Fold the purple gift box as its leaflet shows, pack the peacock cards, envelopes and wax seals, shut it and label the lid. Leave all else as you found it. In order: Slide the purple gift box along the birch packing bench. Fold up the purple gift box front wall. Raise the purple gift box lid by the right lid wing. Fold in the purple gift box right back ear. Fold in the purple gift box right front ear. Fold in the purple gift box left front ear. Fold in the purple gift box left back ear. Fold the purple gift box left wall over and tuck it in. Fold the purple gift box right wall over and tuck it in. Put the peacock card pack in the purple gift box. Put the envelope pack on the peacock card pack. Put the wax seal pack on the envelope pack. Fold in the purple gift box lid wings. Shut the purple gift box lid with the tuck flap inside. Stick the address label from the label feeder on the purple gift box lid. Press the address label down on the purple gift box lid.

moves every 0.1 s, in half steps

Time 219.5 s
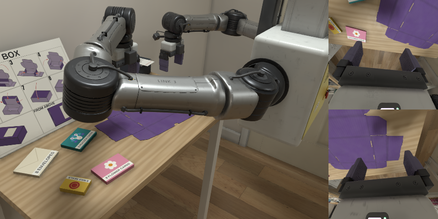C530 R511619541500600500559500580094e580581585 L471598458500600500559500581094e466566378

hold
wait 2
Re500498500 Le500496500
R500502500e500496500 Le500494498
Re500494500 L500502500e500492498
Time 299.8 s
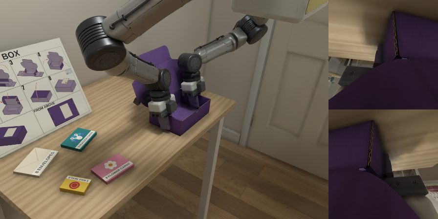C530 R538650514522597485558500581007e595580562 L508650472522596485558500581006e464558422

R506530494
hold
hold
R508510496492500490517 L506504494494500492518
R508494498 L506494498
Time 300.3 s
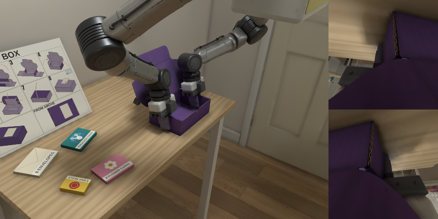C530 R538649514522596485558500582007e595580562 L508649472523596484558500582007e464558422

R508492498 L506492498
R506490498496500496500 L504492498498500496500
R502474500502500504500 L500474498502498504500
R502450500508500510500 L500450500508500512500
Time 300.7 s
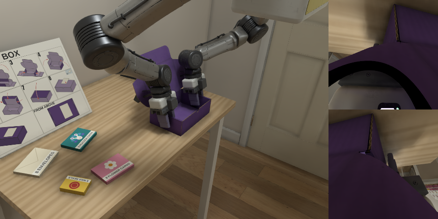C530 R539645514521596485558500582023e596580563 L509645471522596485557500582024e463556421

R502432500512500516500e514482526 L502432500512500518500
R502422502512498520504e514480530 L498426494514500520540
R506428522502486516500e518470544 L472440470514500518540
R512442546490472508500 L440464446512502516540
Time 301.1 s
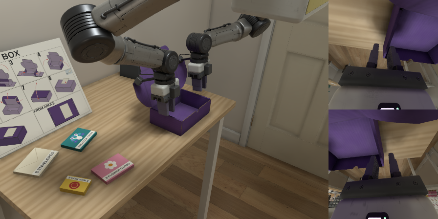C530 R540629517510599490552503585027e599575570 L505631467509599494558500582026e459549413

R510456560480456506500 L410492436510514514540e480446420
R506462564474446506500 L394512444510532512540e482444432
R504464566472442508500 L384520460508548508540e484446456
R502464564472440510500 L382522472504560504540e484450478
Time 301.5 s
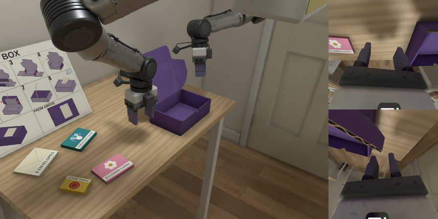C530 R542620530512596476515522596027e604564583 L483633456501600500577499564062e455538399

R496462562472440512500 L382522484502566502537e482454502
R484458556474442516500 L384522486500566502500e486466504
R454452538478450528500 L386520490500566502500e492482504
R428448520480460540500 L388522488498568500500e494488510
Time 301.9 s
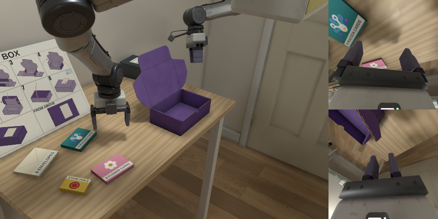C530 R535611540508593463472537589027e605554591 L458637453500600500598500520094e452531399

R426452506484472538500 L388520488500568500500e498498508
R442464502488482528500 L394520490500564500500e498504516
R468482498494490516500 L412518488500554502500
R488496498 L432512494500542502500
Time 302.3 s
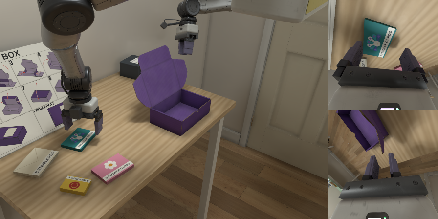C530 R525604541497590457455537581027e601552592 L437641451500600500598500478094e451531402

L464508496500524500500
hold
hold
hold
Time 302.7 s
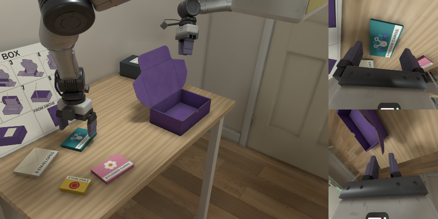C530 R525604541497590457456537582027e601553592 L435642451500600500596500471094e451531403

L500500500
hold
L500500502
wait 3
L502524498
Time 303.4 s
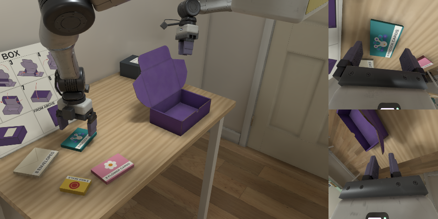C530 R525604541497590457456537582027e601553592 L435642451500600500596500471094e451531403

L504546498
L504550498
L500538500500500502477
L498522500
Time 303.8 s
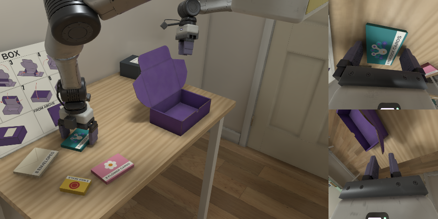C530 R525604541497590457456537582027e601553592 L435651450500600500596500471094e453538407

L500508502500500500500
hold
hold
hold
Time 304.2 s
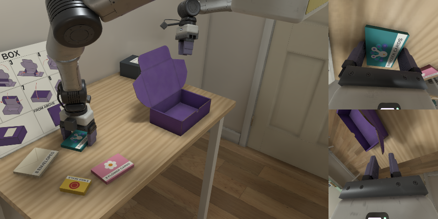C530 R525604541497590457456537582027e601553592 L435652451500600500596500471078e454539408

hold
hold
hold
L504470500500498500500
L514442500500490500500
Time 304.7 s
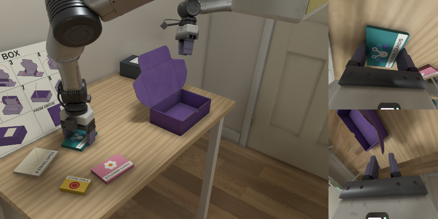C530 R525604541497590457456537582027e601553592 L436650451500600500596500472073e453537406

L546440498500468500500e488454464
R500500500 L584458500500448500500
L606472500500436500500
L606476500500432500500
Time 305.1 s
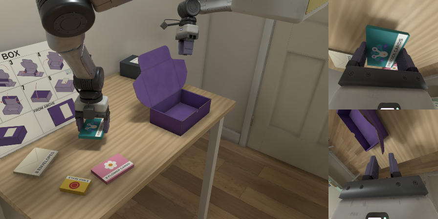C530 R525604541497590457456537582027e601553592 L450639451500600500600500504073e452531398

L606478500500430498500
L606478502500430498500
L606478502500432498500
L606478504500432500500e516528486
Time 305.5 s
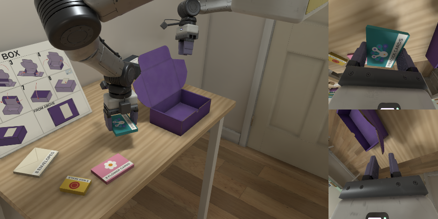C530 R525604541497590457456537582027e601553592 L473634451500600500586500552073e456535391

L610480518500436500500
L610482538500446500500
L600490566500464498500
L588496590500482498500e512562592
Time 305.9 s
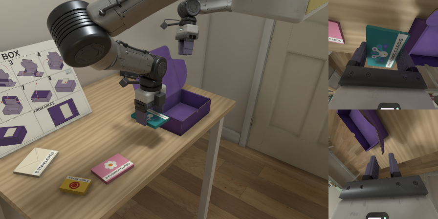C530 R525604540497590457456537582027e601553592 L495631459500600500560500580073e460546397

L580500604e514558612
L576502606e522552616
L574502604e532548614
L568502600e536540606
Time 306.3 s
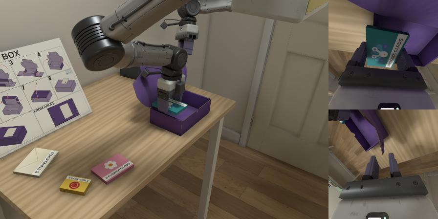C530 R525604541497590457456537582027e601552592 L512631482500600500558500582073e464558421

L556502580e534530586
L542500558e528520562
L522500530e516510532
L506500512e504504512
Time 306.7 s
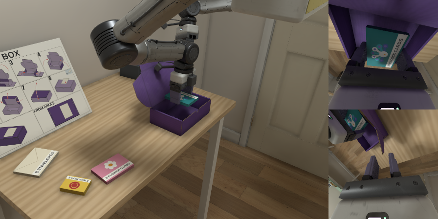C530 R525604541497590457456537582027e601552592 L521631495500600500558500582073e470562435

L498500500e498500500
hold
hold
hold
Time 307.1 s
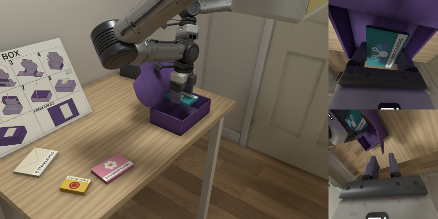C530 R525604541497590457456537582027e601553592 L521631495500600500558500581073e470562435

L502524498
L504546498
L506560498
L502562500
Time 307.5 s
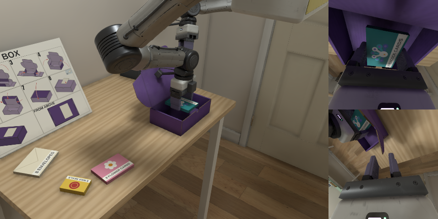C530 R525604541497590457456537582027e601553592 L522640495500600500558500581073e473566435

L500554500e518516504
L500542500e512510504
L500530500e510508502
L500524498500498500515
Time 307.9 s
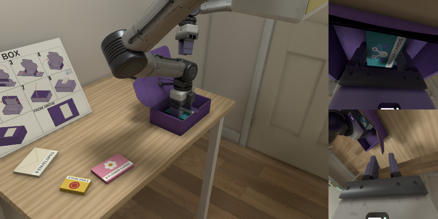C530 R525604541497590457456537582027e601553592 L522649495500600500558500581073e476569436

L498514500
hold
L500500500
hold
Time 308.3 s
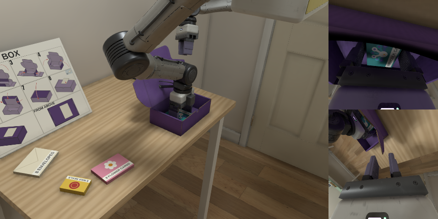C530 R525604541497590457456537582027e601552592 L521651495500600500557500582088e477570436

hold
hold
hold
L500472500
L500442500
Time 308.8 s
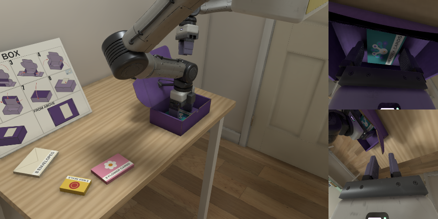C530 R525604541497590457456537582027e601553592 L522647495500600500557500582088e476569435

L498420502e468470498
L496414494500502500506e464466496
L474430464e458462464
L450454430e454460426
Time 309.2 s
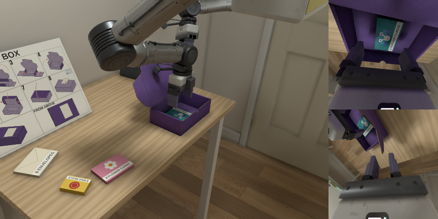C530 R525604541497590457456537582027e601553592 L518631490500600500558500582088e469562432

L430480402e454454396
L422496392e460450382
L414504390500504500500e468444380
L408508394500510500500e476438388
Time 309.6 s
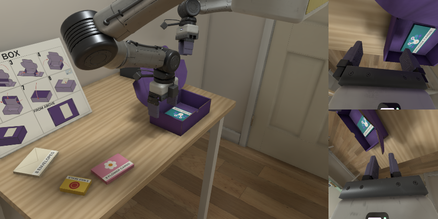C530 R525604541497590457456537582027e601553592 L501630467500600500560500580094e461552408

L400510406500518500500e482434402
L392512416500528500500e486432418
L382514428500536500500e488436438
L376514438500542502500e490442456
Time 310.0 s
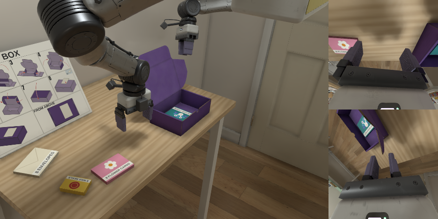C530 R525604541497590457456537582027e601552592 L478633450501600500576499565094e457537390

L372516446500548502500
L372516448500550500500
L372516446498548500500
L374516446500548502500
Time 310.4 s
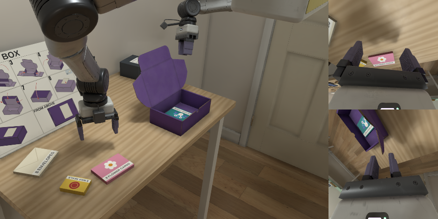C530 R525604541497590457456537582027e601552592 L450636438501600500594500535094e456529385

L374516448500550502500
L374516448500550500500
L374516450500550500500
L382516450500546502500e496520526
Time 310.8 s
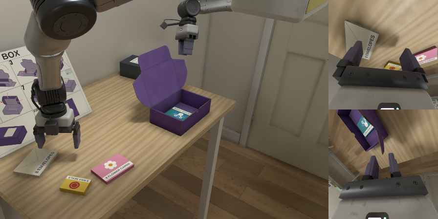C530 R525604541497590457456537582027e601552592 L424640426501600500600499500094e455528388

L402514458500540502500
L426510470498530500500
L462506484498516500500
L490502496500506500500
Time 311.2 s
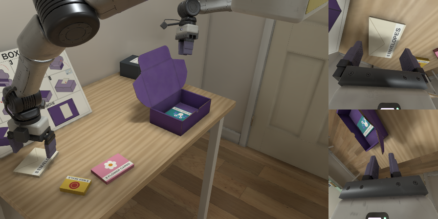C530 R525604541497590457456537582027e601552592 L410641421500600500599500483094e455533392

L502502500
hold
L502504500
L502522498
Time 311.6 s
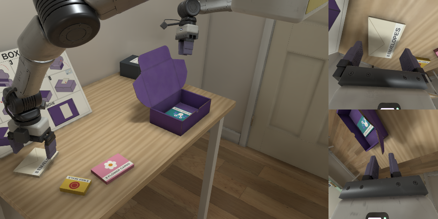C530 R525604541497590457456537582027e601552592 L411642421500600500598500482094e455534392

L500544496500502500500
L502548496
L502538498500500500484
L498522498
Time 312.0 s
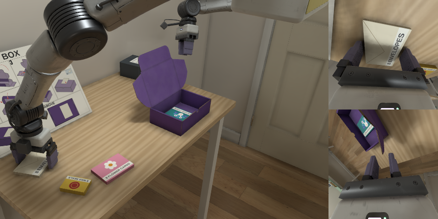C530 R525604541497590457456537582027e601552592 L411651420501600500598500482094e457541397

hold
hold
L500500500
hold
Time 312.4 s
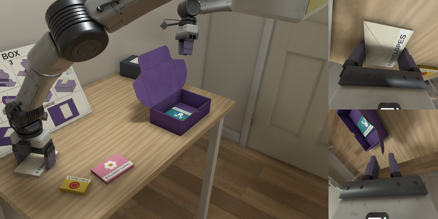C530 R525604541497590457456537582027e601552592 L411652420500600500598500482080e458543397

hold
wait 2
L506470504500498500500
L520442508500492500500e480432462
L554442518500478500500
